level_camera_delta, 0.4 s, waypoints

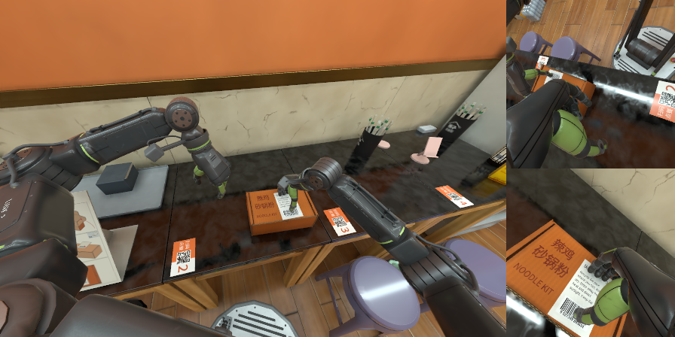R 121 510 360, -6 99 -16, -32 13 94, 62, tips 15 8 125, 21 86 125, 4 85 124, -12 86 122, -27 88 109. L -130 390 316, -30 94 15, -84 -34 42, 40, tips 15 -9 124, 15 -84 126, 6 -44 74, -10 -40 66, -21 -39 60. Base. Camera 614, 0 70 72, 100 0 0

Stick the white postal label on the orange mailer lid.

R507498465499498499501t500500500i500501500m500501501r500500500l500500500 L500500500500500500499t500500500i500500500m500501499r500500500l500500500 B500500500
